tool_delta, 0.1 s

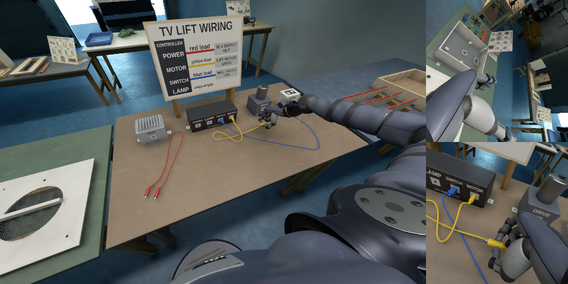R 244 498 534, -34 93 -12, -30 1 95, 2, tips 17 34 106, 19 57 108, 6 44 68, -10 41 60, -21 40 54. L -585 83 121, -46 11 88, 79 -40 46, 96, tips 15 12 123, 21 -106 124, 4 -106 125, -13 -107 122, -28 -104 102. Base. Head -22 49. Camera 563, 0 76 65, 100 0 0

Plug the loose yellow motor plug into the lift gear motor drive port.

R490504496493500518498t501502499i501496498m500500500r500500500l501500499 L500500500
